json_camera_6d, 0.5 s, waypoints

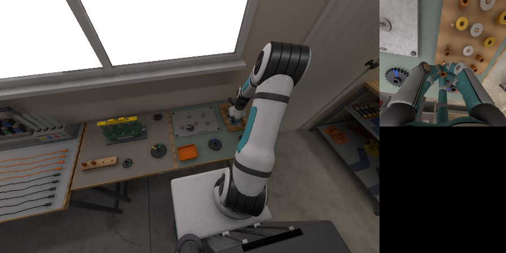R 289 -32 968, 0 56 83, 85 44 -29, 11, tips 0 -12 146, 12 -4 146, 8 12 146, -8 11 146, -12 -4 146. Base. Head -12 56. Camera 854, 0 -56 -83
{"arm": {"position": [0.289, -0.032, 0.968], "rotation": [0.530, -0.705, 0.471, 0.848, 0.442, -0.293], "gripper": 0.011, "thumb": [0.000, -0.012, 0.146], "index": [0.012, -0.004, 0.146], "middle": [0.008, 0.012, 0.146], "ring": [-0.008, 0.011, 0.146], "little": [-0.012, -0.004, 0.146]}, "base": [0.000, 0.000, 0.000], "head": [-0.208, 0.978]}

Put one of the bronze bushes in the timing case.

{"arm": {"position": [0.129, -0.066, 0.980], "rotation": [0.530, -0.704, 0.473, 0.848, 0.439, -0.296], "gripper": 0.000, "thumb": [0.000, 0.000, 0.139], "index": [-0.006, 0.002, 0.135], "middle": [-0.002, -0.002, 0.135], "ring": [0.002, -0.003, 0.135], "little": [0.005, 0.001, 0.135]}, "base": [0.000, 0.000, 0.000], "head": [-0.210, 0.978]}
